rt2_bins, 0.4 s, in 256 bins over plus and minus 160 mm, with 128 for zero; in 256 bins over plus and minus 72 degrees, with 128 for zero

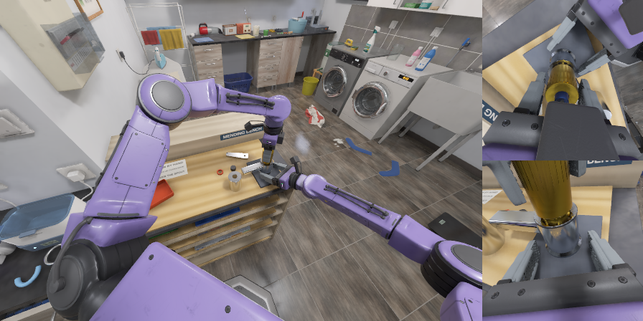R 581 117 41, 33 86 -39, 93 -35 0, 78. L 589 138 131, 0 0 -100, -99 -15 0, 54. Base. Head 26 48. Camera 116 34 610, 60 29 -74, 44 -90 0

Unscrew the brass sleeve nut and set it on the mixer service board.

0 128 128 128 128 128 128 43 128 128 127 127 128 43 109 128 128 128 128 128
